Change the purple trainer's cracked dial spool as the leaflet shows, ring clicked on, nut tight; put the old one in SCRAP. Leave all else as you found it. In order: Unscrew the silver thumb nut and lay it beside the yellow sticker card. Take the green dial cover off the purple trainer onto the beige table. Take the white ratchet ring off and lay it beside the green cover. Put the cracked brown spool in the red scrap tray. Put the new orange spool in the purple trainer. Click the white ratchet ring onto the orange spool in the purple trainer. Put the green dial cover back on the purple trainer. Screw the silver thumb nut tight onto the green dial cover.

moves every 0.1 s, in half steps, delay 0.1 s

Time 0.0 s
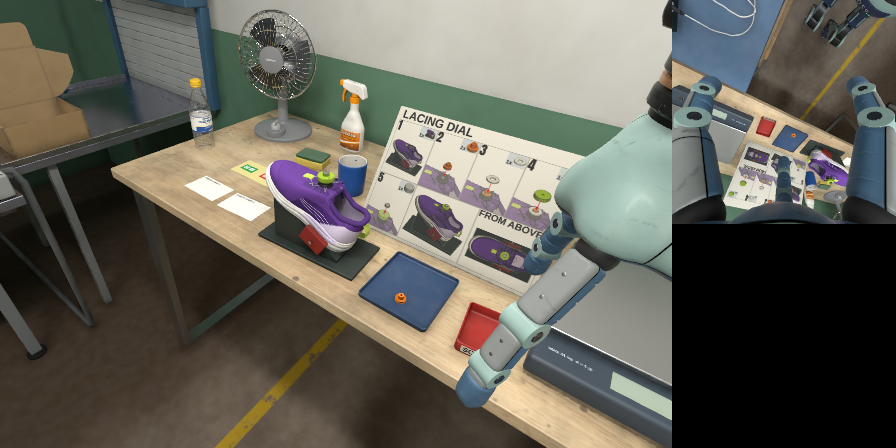C536 R539548294500600501420499560142t500418647i571541647m429541647e461492255

hold
R500494500
R500480500e500480500
R500462500e499460498
R502450503e499450498
R502446503500500500500e502452499
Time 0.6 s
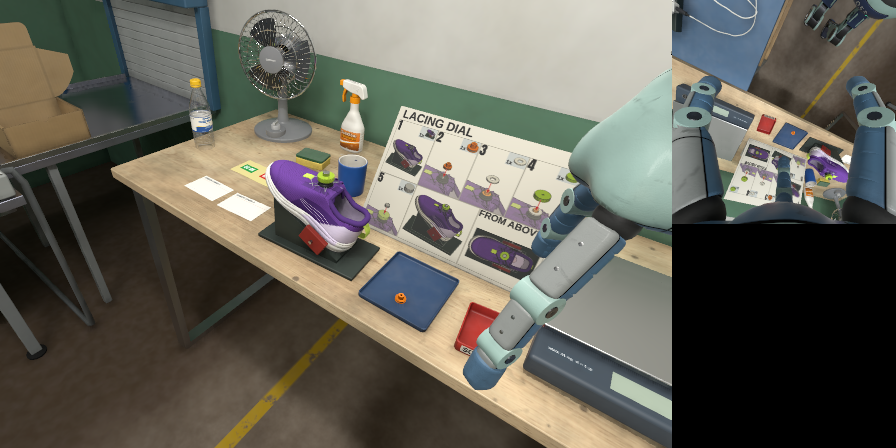C536 R539542294500600501420499560142t500418647i571541647m429541647e461488255

R500450500e499452498
R500458500e499450498
R500466500e499448498
R500484500e499456498
R500498500
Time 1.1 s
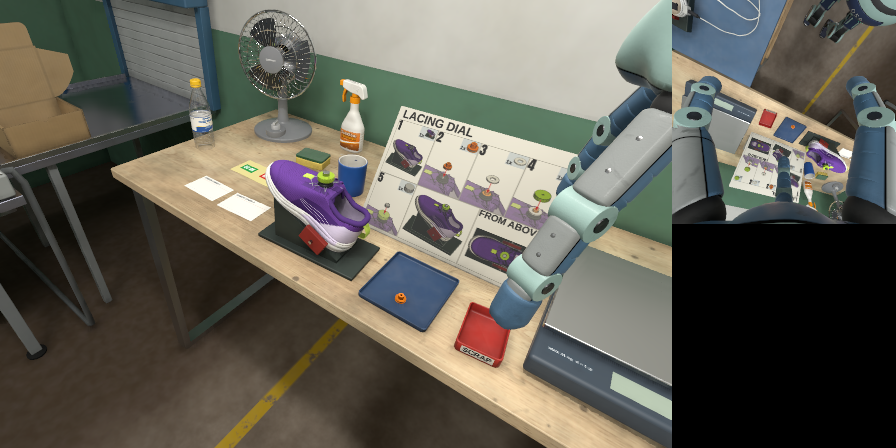C536 R539530294500600501420499560142t500418647i571541647m429541647e461474255

R499504498
hold
hold
hold
B502501500
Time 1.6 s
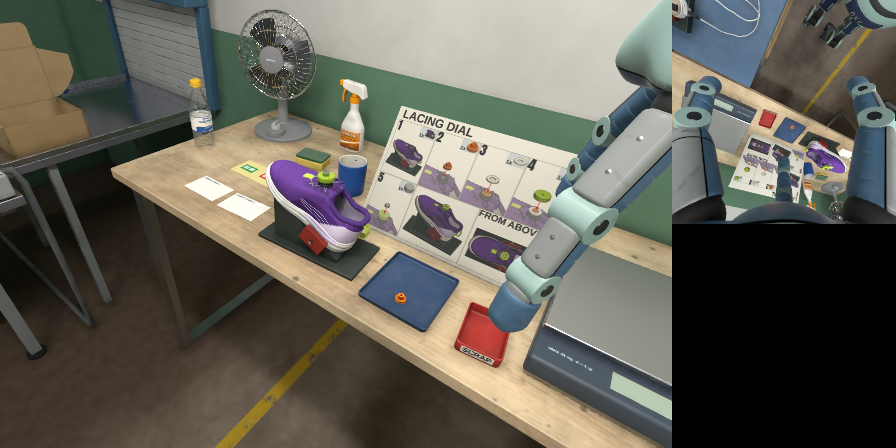C536 R539530293500600501420499560142t500418647i571541647m429541647e461472255

B508505500
B516510500
B525517500
B533522501
B540526501
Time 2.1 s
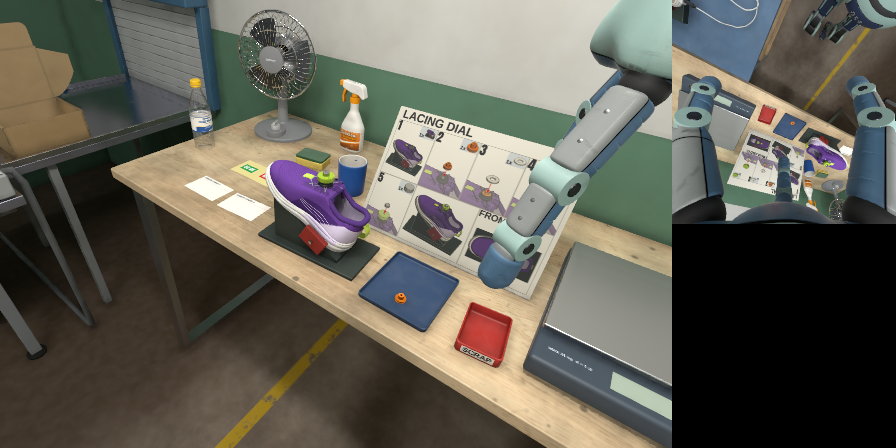C536 R539530303500600501420499560142t500418647i571541647m429541647e461472262

B546530501
B550533501
B553535501
B555536500
B555535500
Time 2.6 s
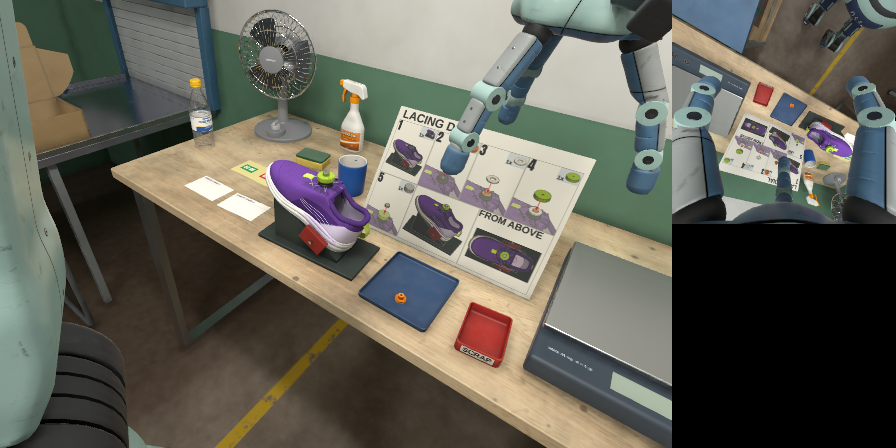C536 R541530335500600501420499560142t500418647i571541647m429541647e463472292

B553534501
B550533501
B543529501
B537525501
B531520500
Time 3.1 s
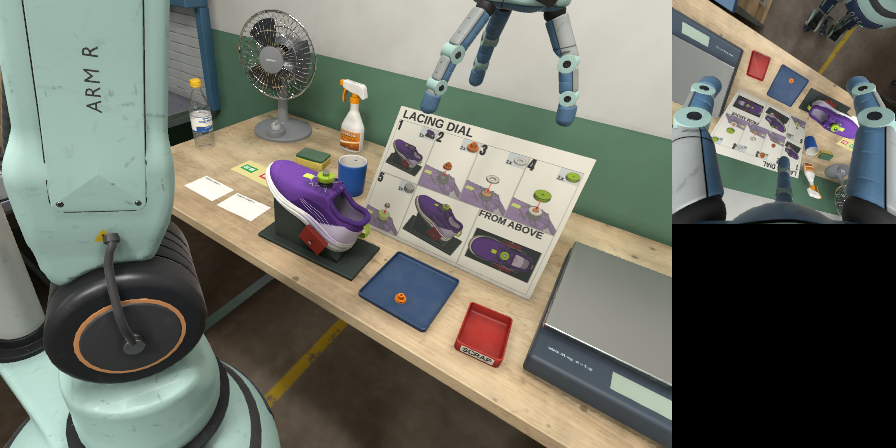C536 R543531368500600500420500560142t500418647i571541647m429541647e465472326

B523515500
B514509500
B506504500
hold
hold
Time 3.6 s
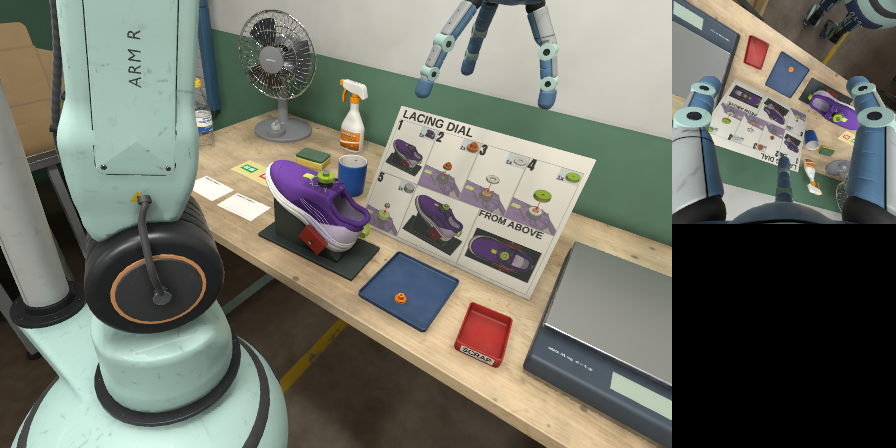C536 R544531379500600500420500560142t500418647i571541647m429541647e466472339

hold
hold
hold
hold
hold
hold
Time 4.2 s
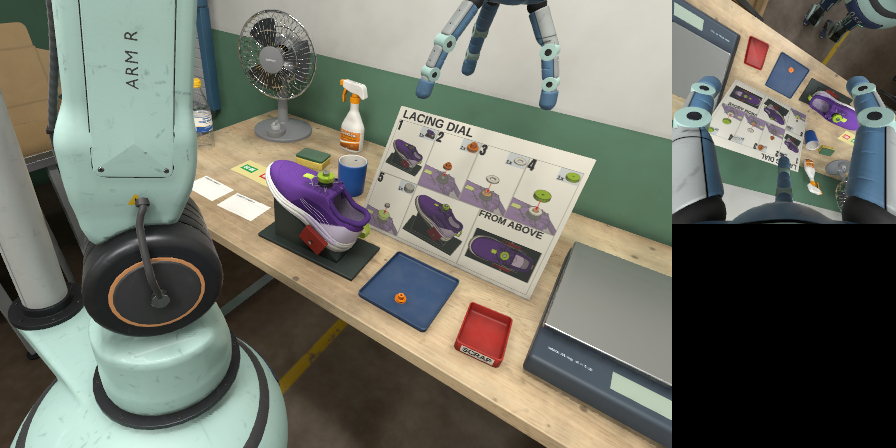C536 R544530378500600501420499560142t500418647i571541647m429541647e466472338

hold
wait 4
R488508511500496500500t500505500i495497500m505497500
R475516525t500512500i490494500m510494500
R469520534500510500500t500511500i490494500m510494500
R467520535500526500500t500509499i491495499m509495499
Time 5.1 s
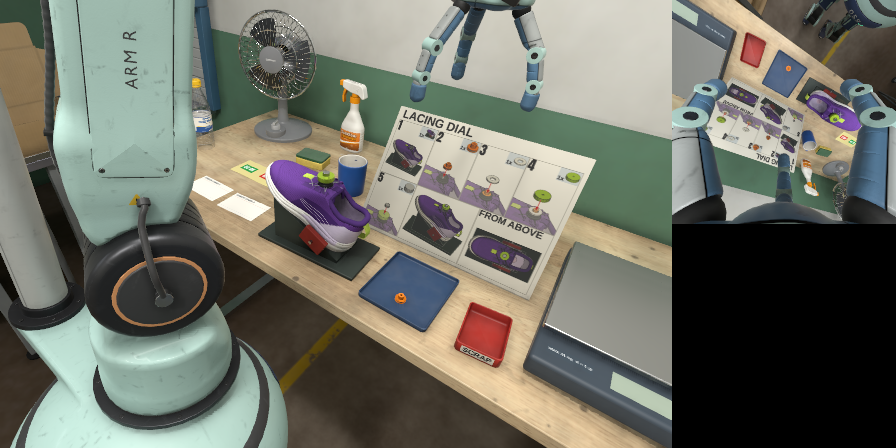C536 R541533382500600500419500559130t500427647i563536647m437536647e465471338

R465522536500534500500t500506500i491495500m509495500
R464522539502534499500t500505500i490495500m510495500
R464522539503534501500t500506500i490494500m510494500
R463522537501536502500t500507500i490494500m510494500
R463522537500536500500t500508500i490494500m510494500
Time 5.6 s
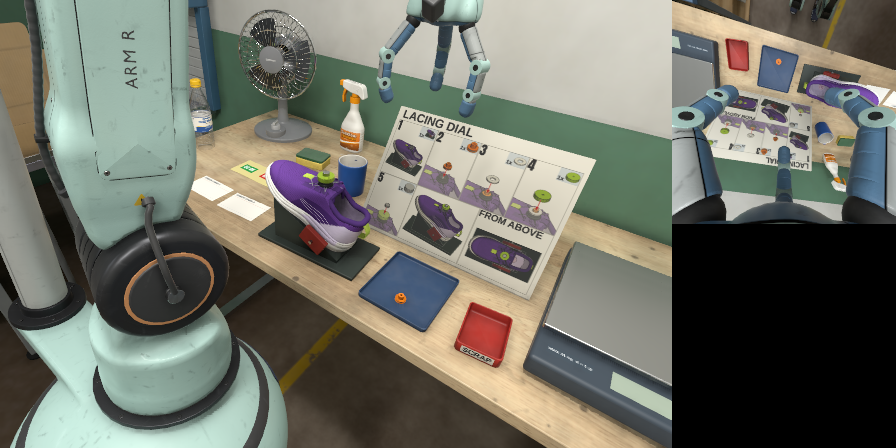C536 R531539392500600500442500581101t500437647i549528647m451528647e462471337

R464522539500536500500t500508500i490494499m510494499
R464522539501536502500t500508500i490494495m510494495
R466524538503534501500t500509500i490494491m510494491
R466522538502534499500t500509500i489494487m511494487
R463522537500534500500t500511495i490494491m510494491
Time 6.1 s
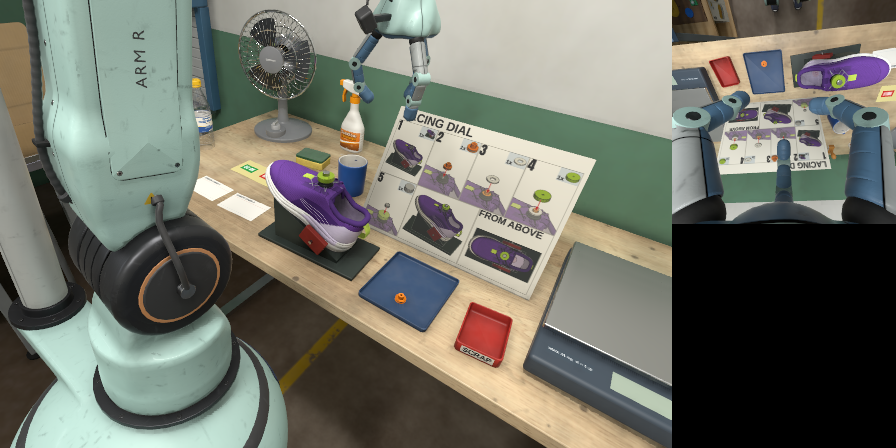C536 R521545402500600500472500596067t500450647i533519640m467519640e462471338

R464522539501536502500t500512491i492495495m508495495
R466522538503536501500t500512488i497498498m503498498
R465524536503536501500t500512490i497499499m503499499
R463524537501536502500t500509495
R466522538500534500500t500505500i497498499m503498499
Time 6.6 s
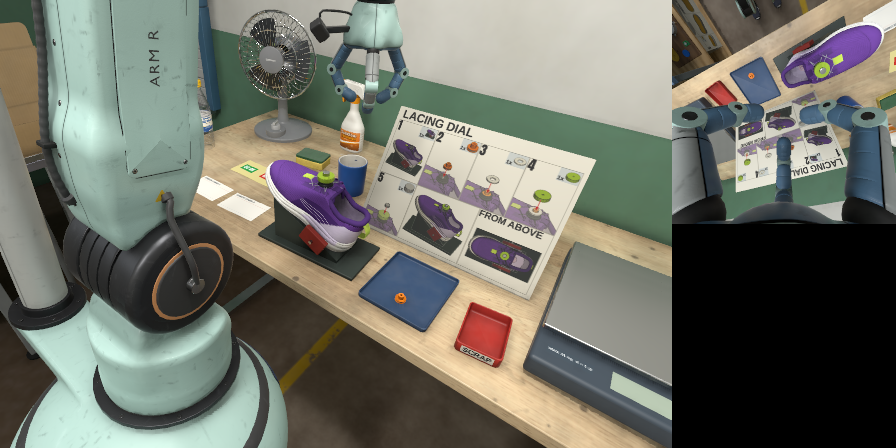C536 R511551412500600500506500600040t500470634i524514633m476514633e463471340

R468524537500536500500t500503501i488493493m512493493
R468528532501536502500t500496501i500500501m500500501
R469530531503534501500t500500499i503502502m497502502
R473532529503534501500t500502498
R475536525501536502500
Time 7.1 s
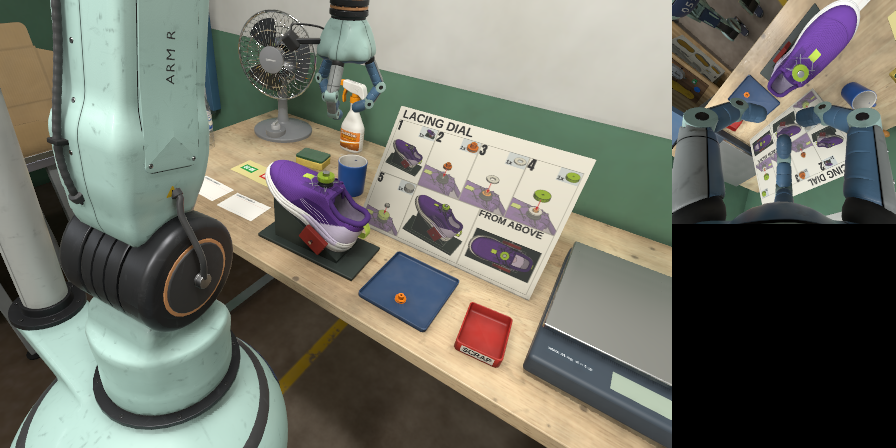C536 R503559421500600500538500593035t500471634i521512632m479512632e465472345

R480538521500536500500
R483540519500534500500
R486546515503526501500
R488552511503518501500
R492554507500510500500
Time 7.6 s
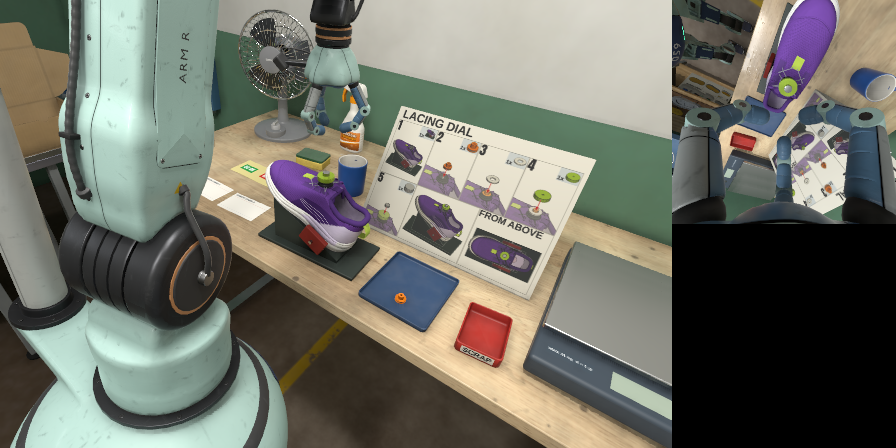C536 R497570426500600500563500577036t500474632i523513633m478513633e467474351

R497556504500502500500
R499546503
R500536500
R499520498
hold
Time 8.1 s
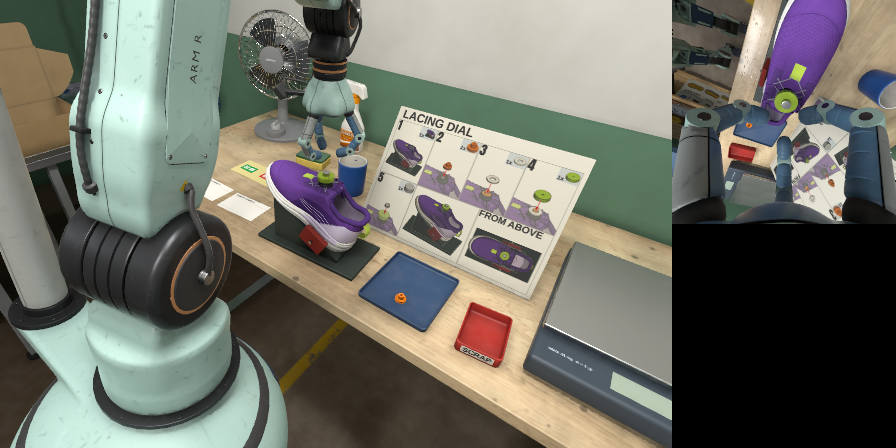C536 R497583427500600500565500576036t500474632i523513633m478513633e469476357

hold
hold
Rt500505500i496497500m504497500
hold
Ri495497500m505497500
Rt500503501i495498500m504498500
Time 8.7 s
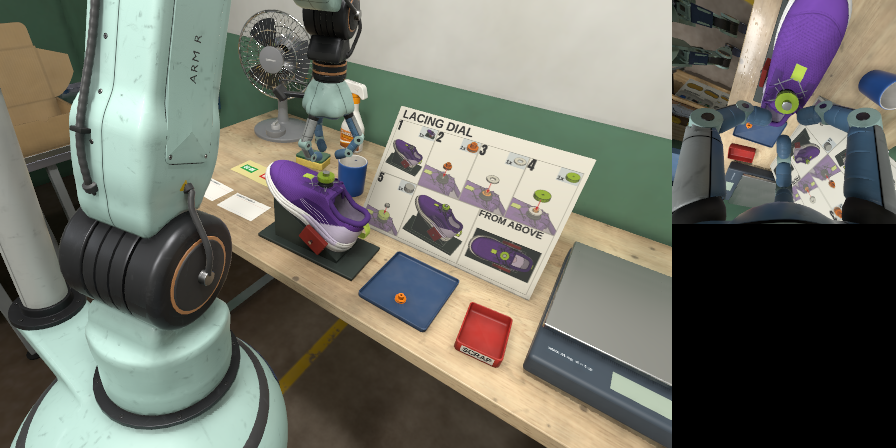C536 R497583427500600500565500576029t500478632i520511633m480511633e469476357

hold
Rt500498500i499500500
Rt500503498i494496497m506497497
Rt500500499i499499499m501500499
R501502502t500504498i495497497m504497497
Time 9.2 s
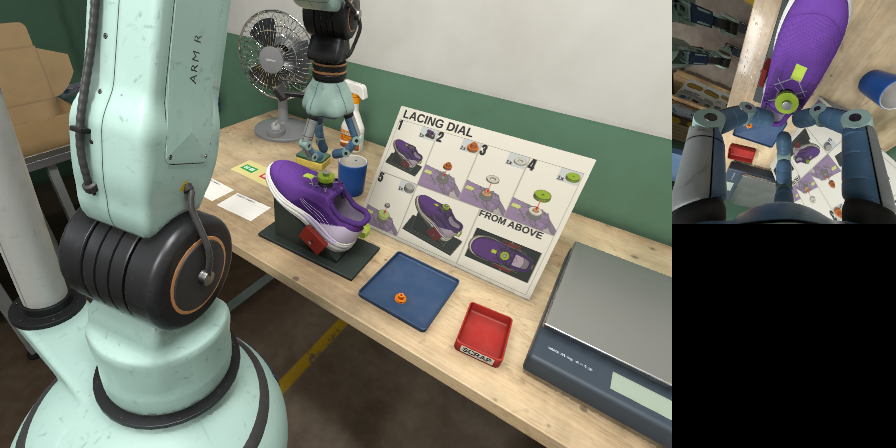C536 R497583427500600500565500576021t500480632i515509632m485509632e469476357

R501510502t500501501i502501501m498501501
R501520502
R500530504i503502502
R501536506
R500536504
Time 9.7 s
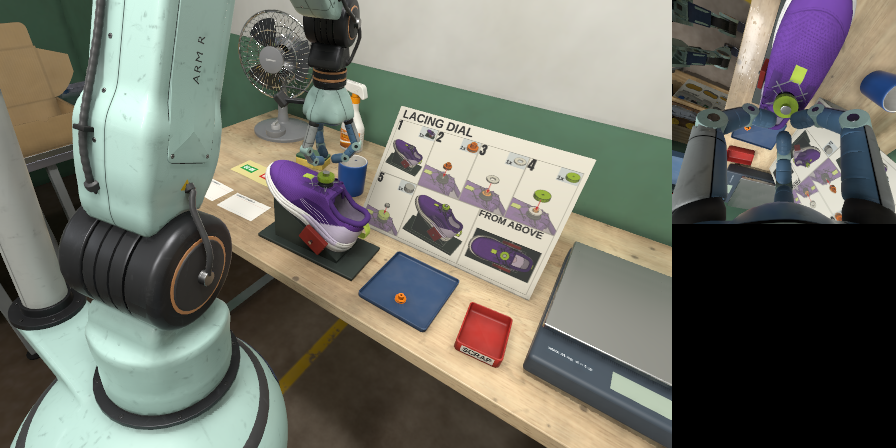C536 R497587428500600500565500576018t500482633i515508632m485509632e470477359

R501530502
R500524500
R500516500
R500508500
hold
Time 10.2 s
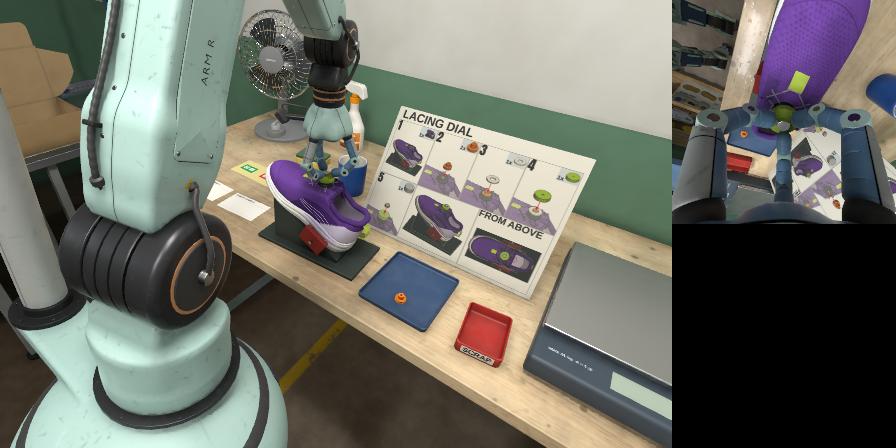C536 R497594428500600500565500576019t500482633i515509633m485509632e471479363

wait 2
Ri501500500
hold
R500500500m500500501
Rt500499501i501500501
hold
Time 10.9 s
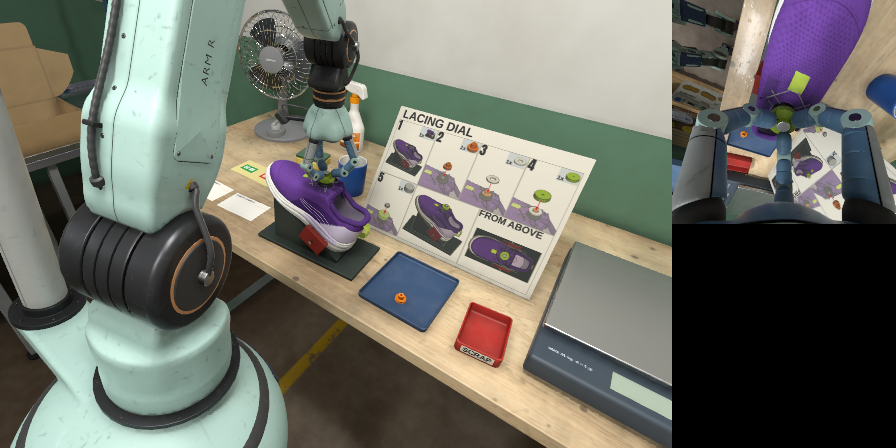C536 R497594428500600500565500576019t500482632i516509632m485509632e471479363

hold
R500500500t500505500i496498500m504497500
hold
R500500500500476500500t500505500i495498500m505497500
R500500500500432500500t500499500i495498500m501500500
R500500500500402500500i496497500
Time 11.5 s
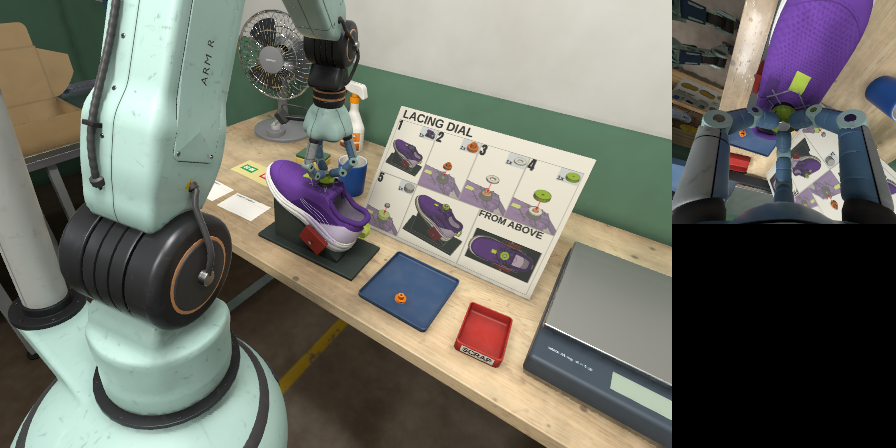C536 R497594428500600500560500580012t500486633i512507633m488507633e471479363

R500502500500396500500t500504498i496497497m505498497
R500502500498392501500t500511493i489492489m514492489
R502502499497392499500t500517488i482488482m521488482
R502500499500394500500t500517487i481486480m522488480
R500500500500392500500
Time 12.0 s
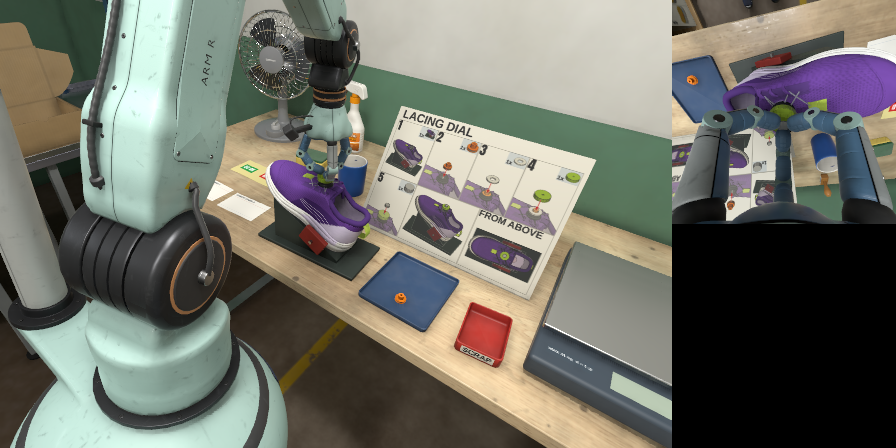C536 R497594428500600500469500595009t500487632i509508632m489505632e471479364

R500500500500394500500t500515489i483486483m520490483
R500500500500394500500t500516488i482486481m520489482
R502502499500390500500t500517487i481485480m521489480
R503502501500390500500
R501502502500394500500m521488481
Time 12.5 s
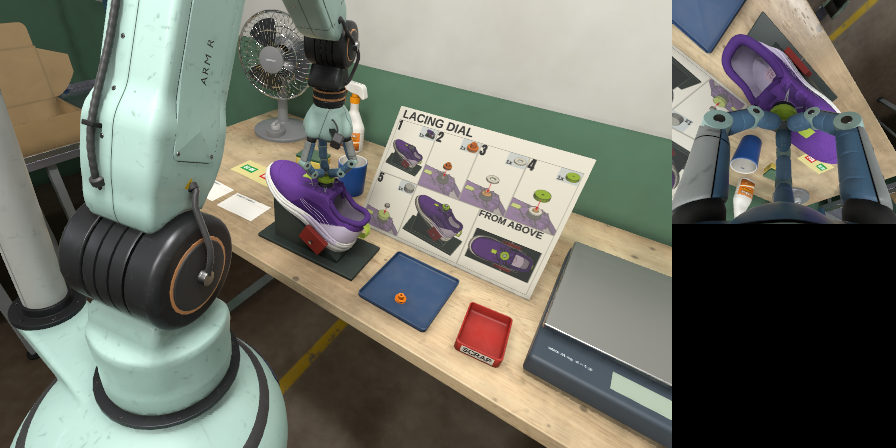C536 R497594428500600500403500523008t500487632i509508632m489505632e471479363

R501502502500396500500
R501502502500392500500
R501502502499394498500
R501502502500416500500
R501502502500460500500
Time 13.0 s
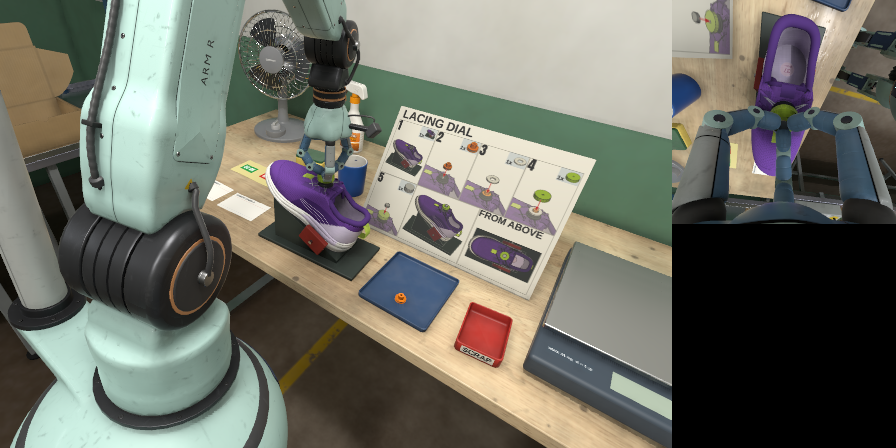C536 R497594428500600500428500431008t500487632i509508632m489505632e471479363

hold
Ri482484480
hold
Rt500509494i490491491m512494492
Rt500501500i499500500m501500500
Rt500498500i502501500m498501500
Rt500495500i504502500m496502500
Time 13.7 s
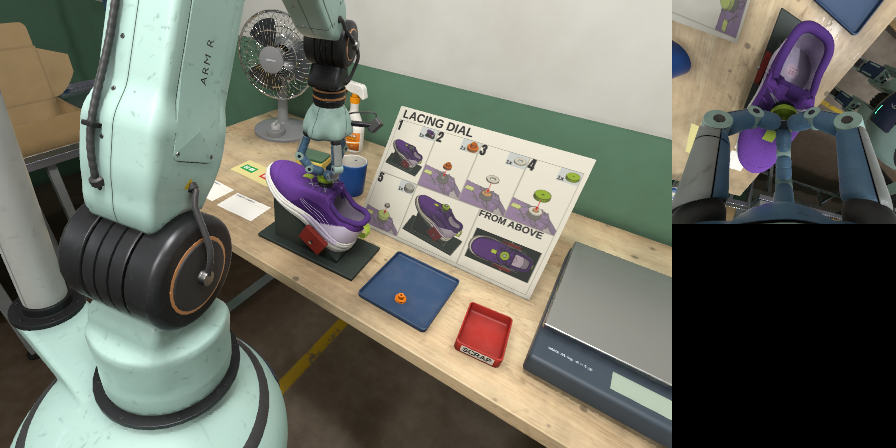C536 R497594428500600500441500419009t500487632i510508632m489506633e471479363

Rt500495500i504502500m496502500
Rt500497500i503501500
Rm498501500
hold
R500500500500524500500
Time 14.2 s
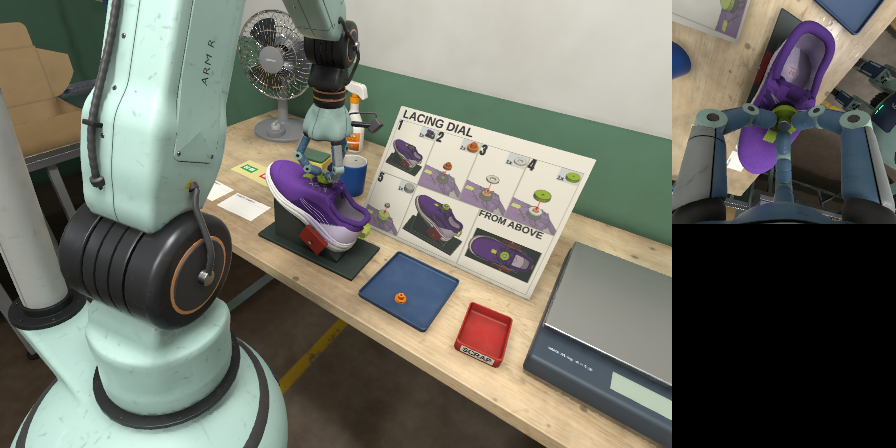C536 R497594428500600500441500419019t500482632i514510632m485508632e471479363

R500500500500568500500
R500500500500600500500
R500500500502608499500i501500500
R500500500502608499500m500501500
R500500500500608500500i501500500
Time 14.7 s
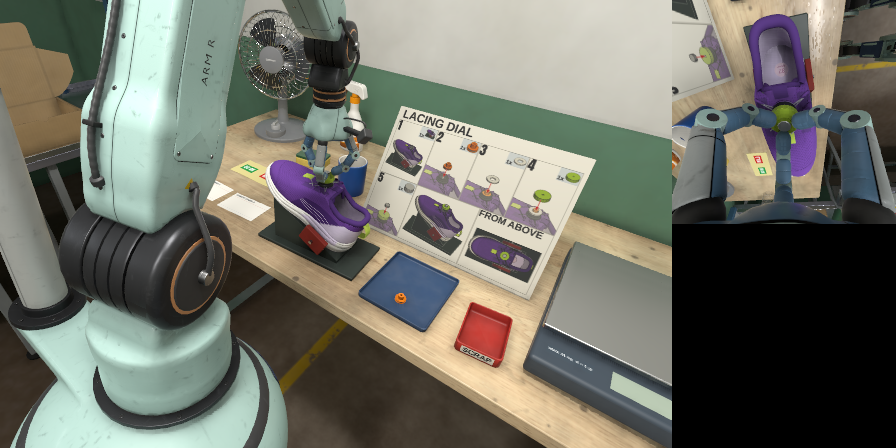C536 R497594428500600500402500480019t500482632i514510632m485508632e471479363

R500500500500610500500
R500500500500610500500i501499500
R500500500501610502500
R500500500501610502500m499500500
R500500500500610500500
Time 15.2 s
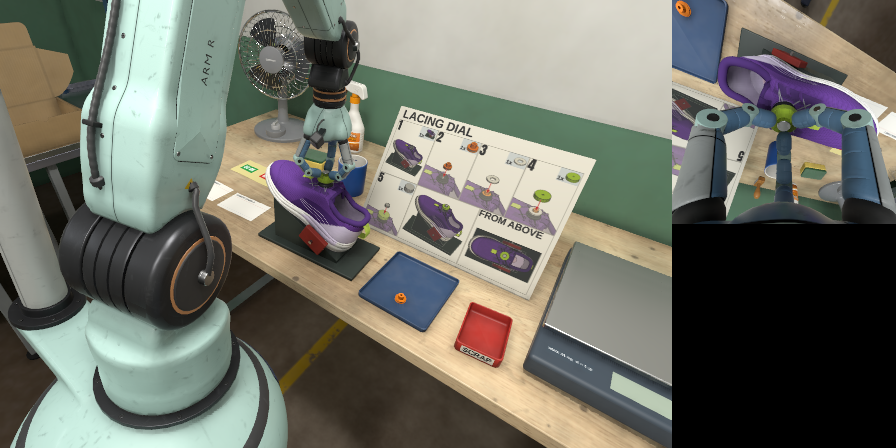C536 R497594428500600500433500574020t500482632i516509632m485509632e471479363

R500500500500610500500
R500500500500610500500
R500500500500610500500
R500500500500608500500
R500500500502610499500
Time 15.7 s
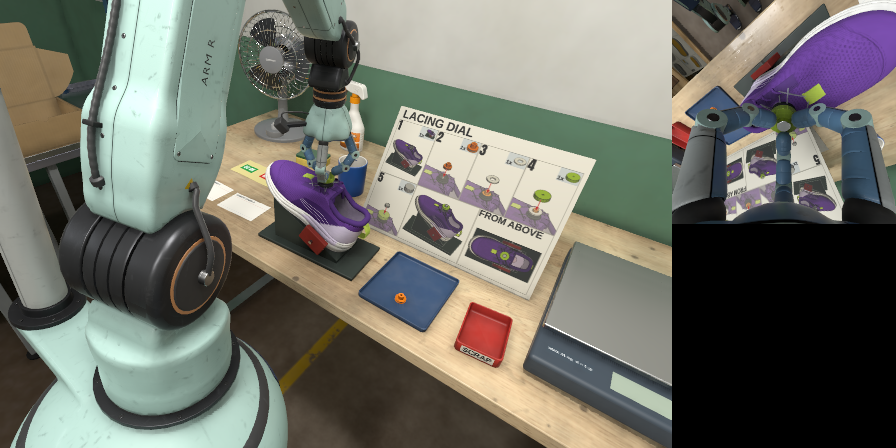C536 R497594428500600500529500596020t500482632i516509632m484509632e471479363

R500500500502608499500
R500500500500608500500
R500500500500610500500
R500500500500610500500
R500500500502610499500
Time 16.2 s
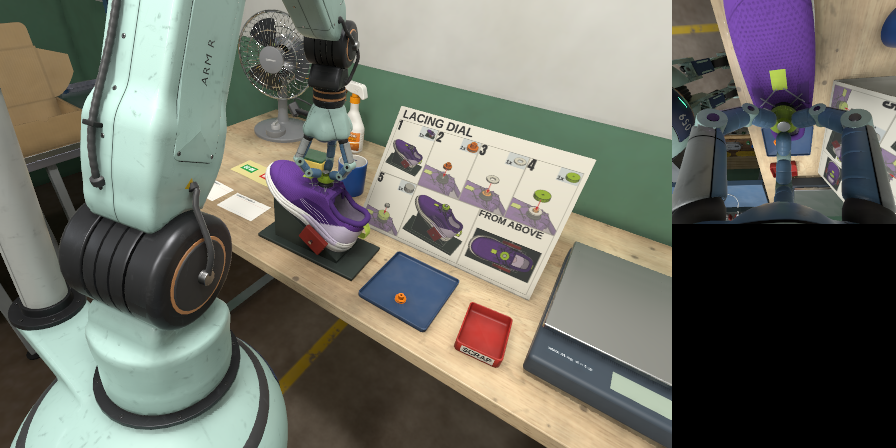C536 R497594428500600500597500525020t500482632i516509632m484509632e471479363

R500500500502612499500
R500500500501608502500
R500500500501610502500
R500500500500608500500
R500500500500610500500
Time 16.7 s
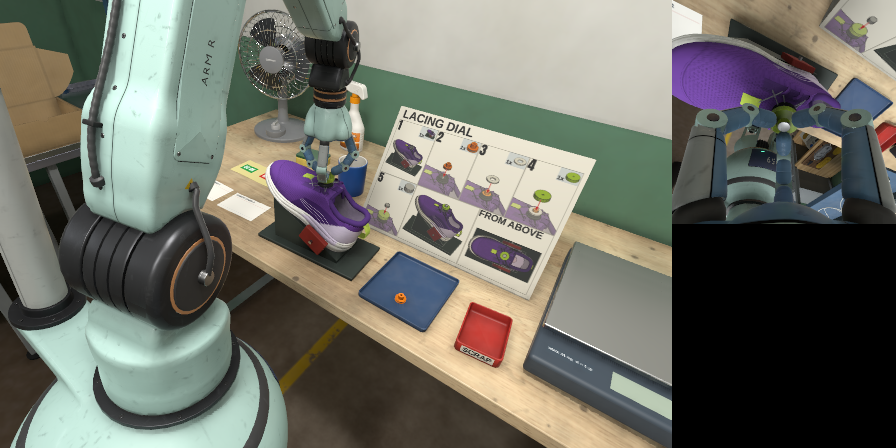C536 R497594428500600500571500429020t500482632i516509632m484509632e472479363

R500500500500610500500
R500500500500612500500
R500500500500586500500
R500500500499542498500
hold
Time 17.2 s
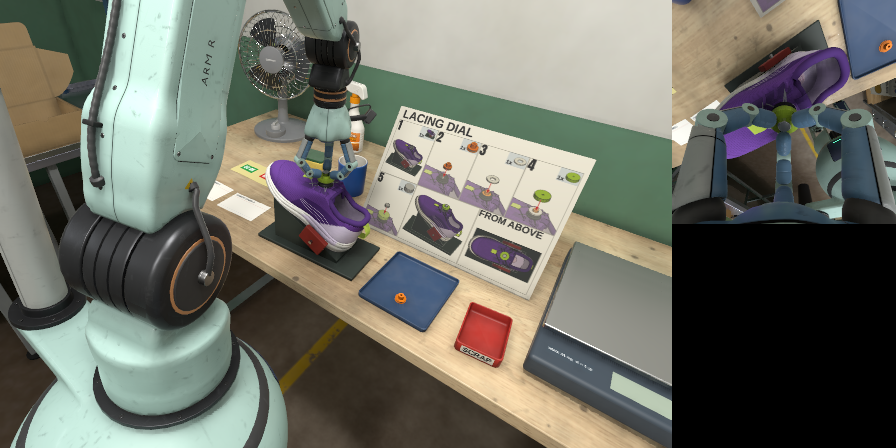C536 R497594428499600500490500401020t500482632i516509632m484509632e472479363

hold
hold
Rt500505500i496498500m504498500
hold
Ri496497500m504498500
Rt500504500i496497500m504498500
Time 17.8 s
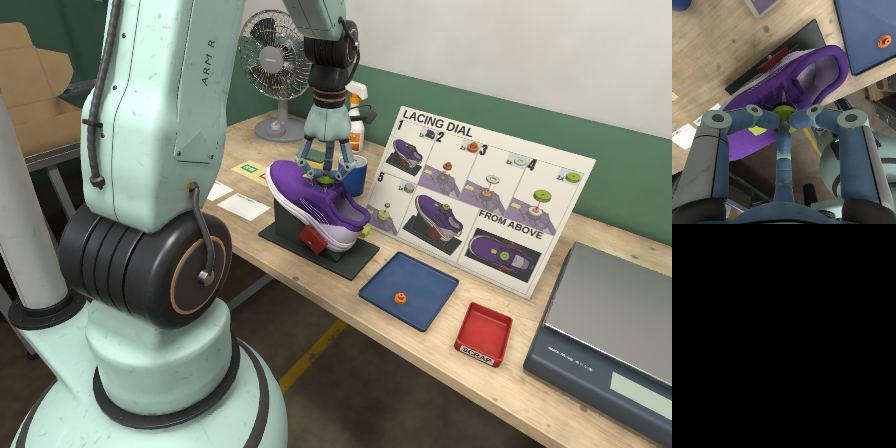C536 R497594428500600500488500401013t500486632i513508633m487507632e471479364

Rt500499500i500499500m504498500
Rt500501499i497499498m503499498
Rt500504496i493496494m507496494
Rt500506496i491495494m507496494
R500500500500476500500i492496495
R500500500500432500500t500504498
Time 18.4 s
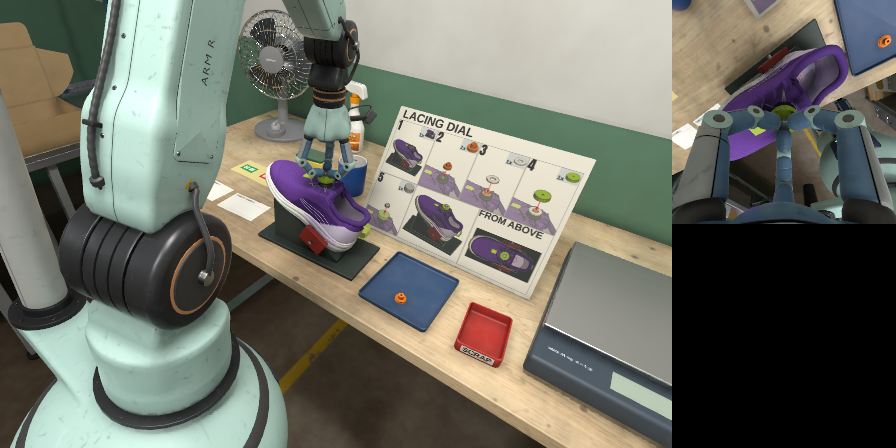C536 R497594428500600500488500401009t500488631i511506632m489506632e471479363

R500500500500400500500
R500500500500392500500t500505498i492495495m508496495
R500500500500392500500t500506497i491494494m509496494
R500500500498388501500t500507496i490494493m510495493
R500502500498390501500i490494492
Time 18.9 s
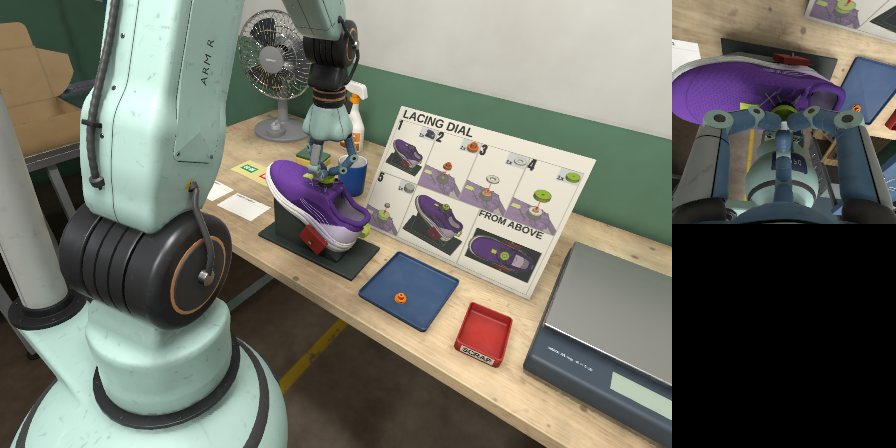C536 R497594428500600500567500425009t500488632i511506632m489506632e471479363

R501502502500390500500
R500502500500390500500
R500502500500390500500
R501502502498390501500
R501502502498390501500
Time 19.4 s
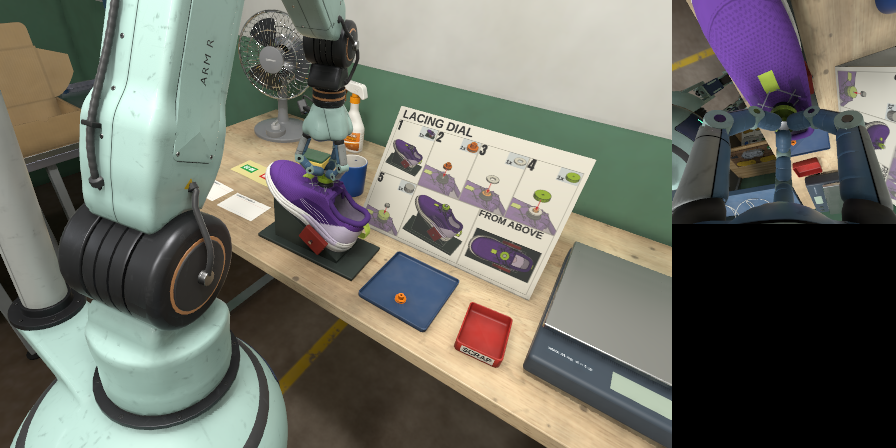C536 R497594428500600500598500519009t500488632i511506632m489506632e471479363

R501502502500390500500
R501502502500390500500
R501502502500388500500
R501502502500392500500
R501502502500392500500
